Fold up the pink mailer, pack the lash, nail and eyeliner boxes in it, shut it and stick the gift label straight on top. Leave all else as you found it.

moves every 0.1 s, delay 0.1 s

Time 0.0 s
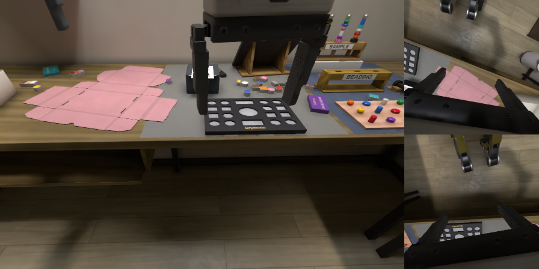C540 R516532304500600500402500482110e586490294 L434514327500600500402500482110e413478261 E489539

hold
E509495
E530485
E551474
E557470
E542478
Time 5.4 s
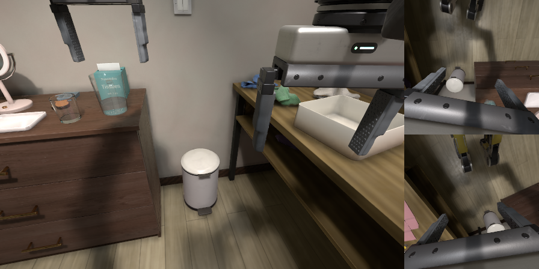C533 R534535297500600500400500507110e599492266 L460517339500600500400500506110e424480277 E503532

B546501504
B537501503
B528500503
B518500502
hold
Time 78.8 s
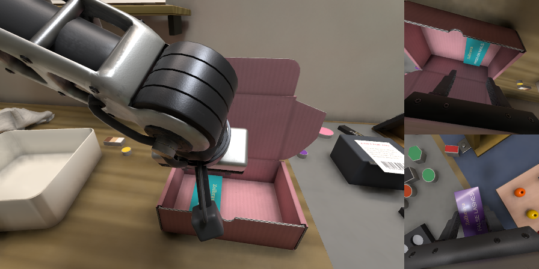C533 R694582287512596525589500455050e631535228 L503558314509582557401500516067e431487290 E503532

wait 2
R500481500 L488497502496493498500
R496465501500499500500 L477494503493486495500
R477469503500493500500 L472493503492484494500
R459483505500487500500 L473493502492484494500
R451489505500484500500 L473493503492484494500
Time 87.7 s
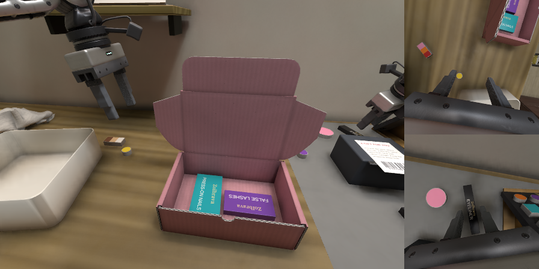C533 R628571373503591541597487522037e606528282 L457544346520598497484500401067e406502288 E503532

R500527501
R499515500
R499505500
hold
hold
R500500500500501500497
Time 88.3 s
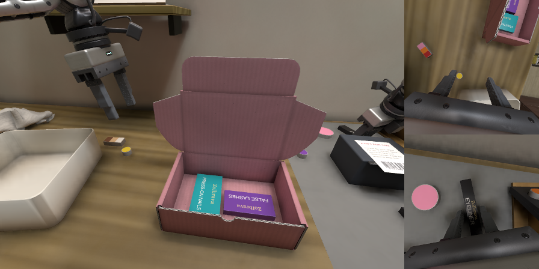C533 R628581373504591541597487520037e608533281 L457544346520598497485500401067e406502288 E503532

R500500500500501500496
R501500500500500500500
R501500500500499500497
hold
R499500500500500500497
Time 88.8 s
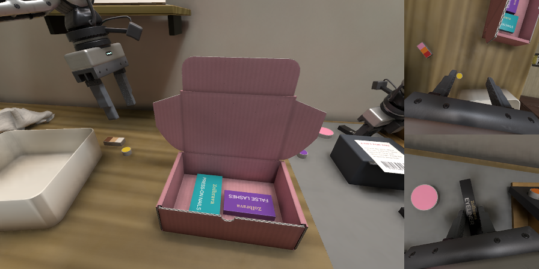C533 R628581373504591541597487520030e608533281 L457544346520598497485500401067e406502288 E503532

hold
R500500500500500500497
hold
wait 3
R500496500
R500491500
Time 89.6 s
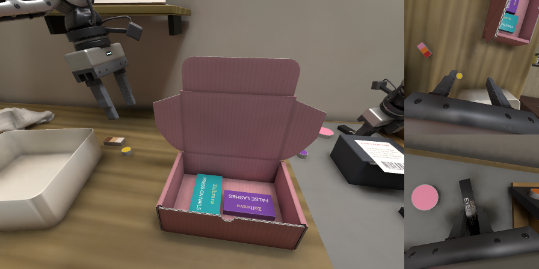C533 R628581373504591541597487520025e608533281 L457544346520598497485500401067e406502288 E503532

R500484500
R500481500
R500487500
hold
hold
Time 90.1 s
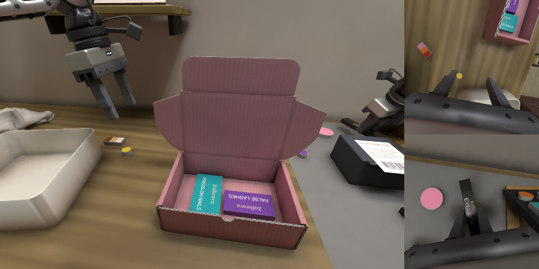C533 R628574373504591541597487520025e607530282 L457544346520598497485500401067e406502288 E503532

hold
R498483499
R495467496
R487460486500495500500e512480486
R481464475499489500500
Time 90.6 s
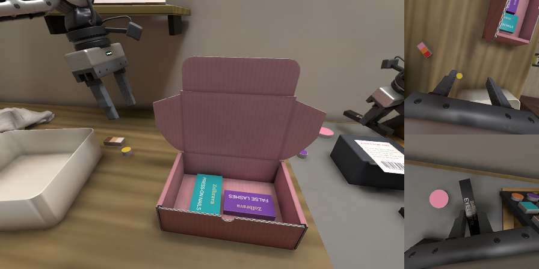C533 R626564372504591541597487521025e607527281 L457544346520598497485500401067e406502288 E503532

R475470468499486499500
R469476466501485499500
R466484464502485498500
R465491463503486498500
R465497461503486499500
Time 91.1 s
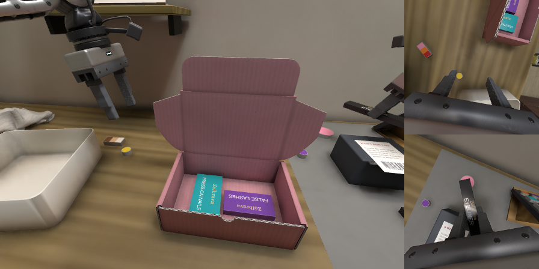C533 R610551354496590542587483545025e619522264 L457544346520598497484500401067e406502288 E503532

R467500459503486500500
R469502458503485502500
R470502457502485504500
R472501455500485505500
R473500454499485505500
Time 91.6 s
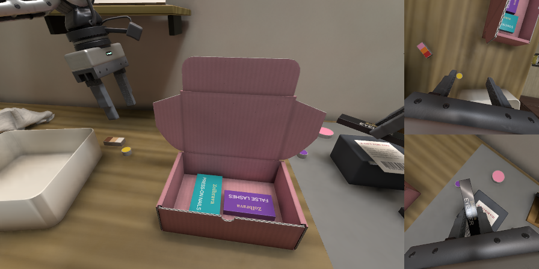C533 R593551332482588545573481566025e628527246 L457544346520598497484500401067e406502288 E503532

R472500455499485505500
R471499457498485506500
R466500462497486505500
R460502469497487503500
R453504480497489501500
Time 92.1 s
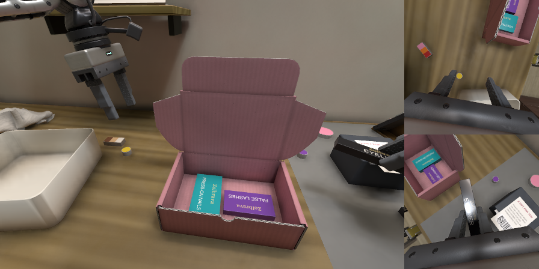C533 R575551309464586535554489583025e630531233 L457544346520598497485500401067e406502288 E503532

R449505491497490500500e495486527
R448505498498490499500
R448503501499491498500
R448503503500491497500
R449503504500491497500
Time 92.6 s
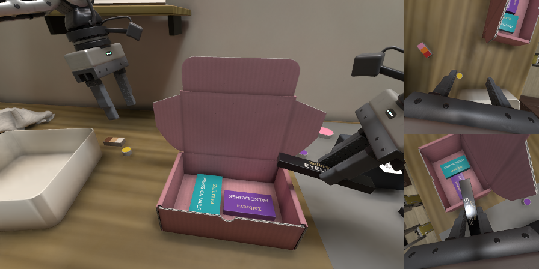C533 R547553306461589525537491592025e626524249 L457544346520598497485500401067e406502288 E503532

R449504505500491497500e473481545
R449506506501491497500
R450509508502490497500
R454513509501490497500
R473523508501494498500
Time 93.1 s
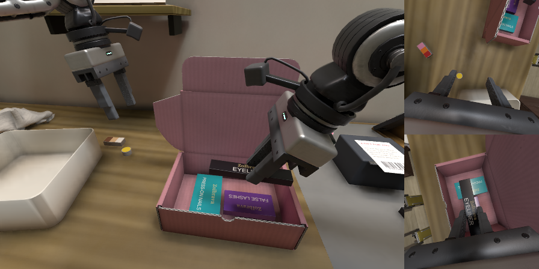C533 R519557309463591519519488597025e610515275 L457544346520598497485500401067e406502288 E503532

R492532507
R501537504e502514503
R501536501
R501526500
R501514500
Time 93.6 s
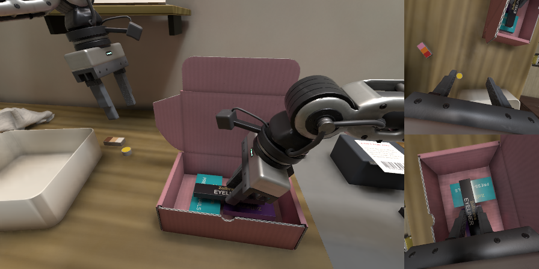C533 R515575312464591518515487598025e604521282 L457544346520598497484500401067e406502288 E503532

hold
R500501500500499500509
hold
hold
hold
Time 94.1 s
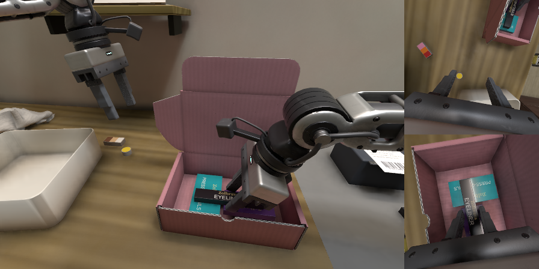C533 R515577312463591518515487598034e605523282 L457544346520598497485500401067e406502288 E503532

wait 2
R500481499
R500463497
R500457496
R503460496
R521473495499500501500
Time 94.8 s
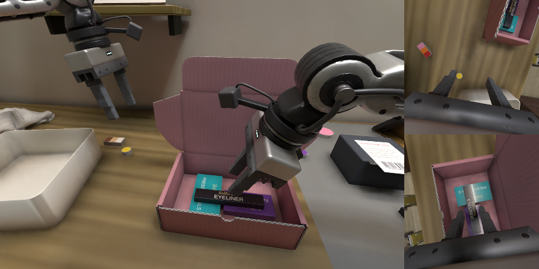C533 R515562310463591518515487598034e605517281 L457544346520598497485500401067e406502288 E503532

R541486494498500502500e532505468
R550492493497500503500
R550492492497500503500
R551493492498500502500
R551493493498500502500
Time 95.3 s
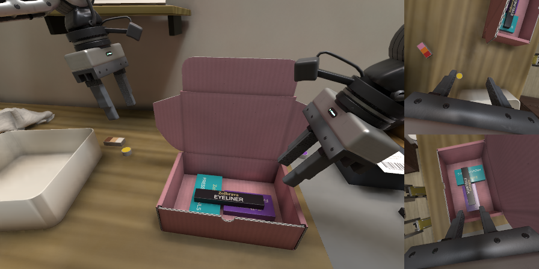C533 R538554307459590515516491598034e619520264 L457545346520598497485500401067e406502288 E503532

R551492493498500502500
R551492493497500502500
R550493497497500502500
R547493504498500502500
R533494522498499502500
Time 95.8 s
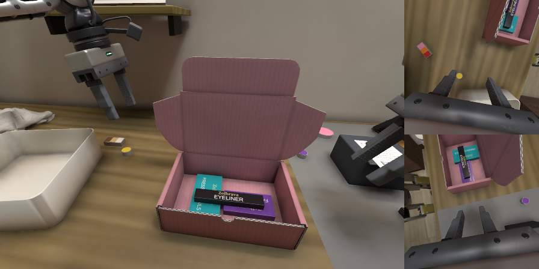C533 R566550304455588511516495599034e628528243 L457544346520598497485500401067e406502288 E503532

R517497539498499502500e493491524
R503500549497500502500
R496500548498501502500
R495501531
R497501512
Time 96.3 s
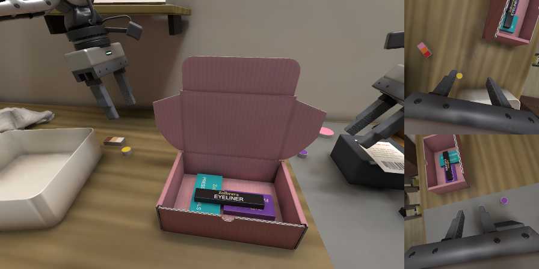C533 R572548324450586507515500599034e624525255 L457544346520598497485500401067e406501288 E503532

hold
hold
hold
hold
B495500499
B484500495
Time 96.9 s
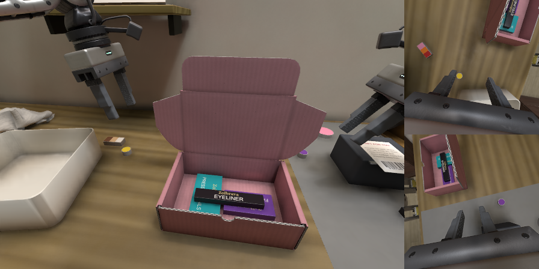C533 R572548325451587508516500599034e623525257 L457544346520598497485500401067e406502288 E503532

B469500489
B456501484
B448501482
B447501482
B452501484
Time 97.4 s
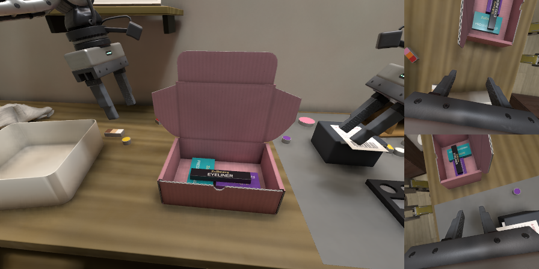C533 R572548326451587508516500599034e623525257 L457544346520598497484500401067e406502288 E503532

B463500487
B479500492
hold
hold
hold
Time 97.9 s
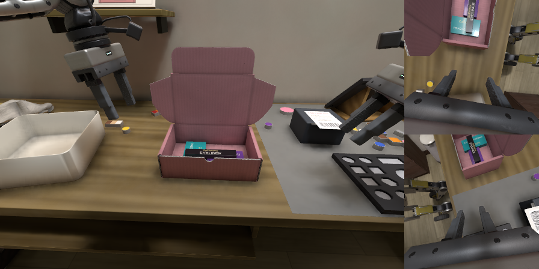C533 R572548326451587508516500599034e623525258 L457544346520598497485500401067e406502289 E503532

hold
hold
hold
R492499518500499500507 L503499523500498500473
R485498534500498500500 L505498544500495500500
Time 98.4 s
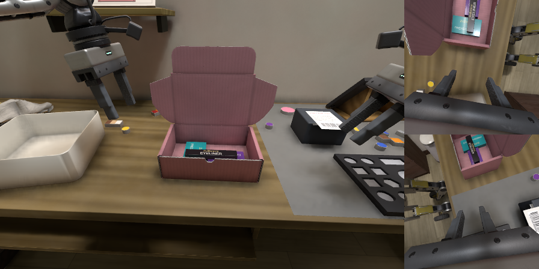C533 R572548327451587508516500599034e623525258 L457544347520598497485500401067e406502289 E503532

R485500536500498500500 L505500546500495500500
R488499528500498500500 L504498536500496500500
R489498525500498500500 L504497532500497500500
R487499531500498500500 L503499523501498500500
R485499537500498500500 L501500509501499500500
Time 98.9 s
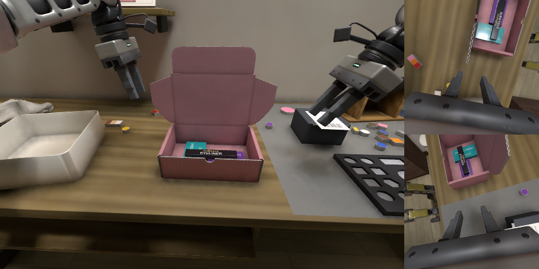C533 R564547344450587505511501599041e613522274 L460543368521598498492499400040e428506301 E503532

R483498539501497500500
R483499539
R487499530500499500500
R494499514500499499500 L500500500
hold
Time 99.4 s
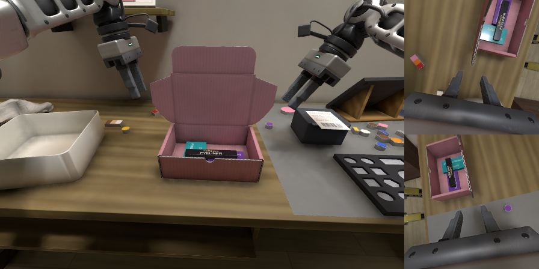C533 R556547362450586503507501600041e591519291 L460543369521598499493500400040e432507302 E503532

hold
hold
hold
hold
R500500501 L500500501
hold
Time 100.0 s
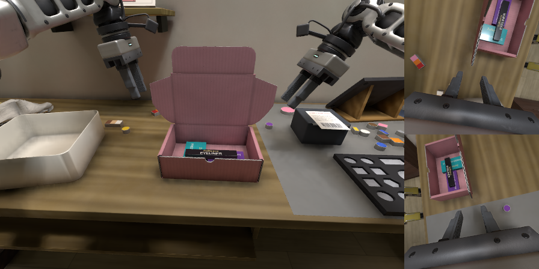C533 R557547363450587503507500600041e590519292 L460543369521598499493500400040e432507302 E503532

hold
hold
R489502502500500500494 L511501500500500500495
R477503503 L523502500
R472503504 L528503501
R475502504 L525502501
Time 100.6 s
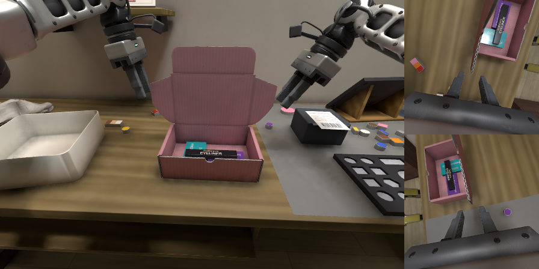C533 R552547363451587503507500600035e588519293 L465543369521598499493500400035e435507303 E503532

R484501502 L515502500
L505501500
R500500500 L500500500
R501500501500500501493 L500500500500500500493
hold
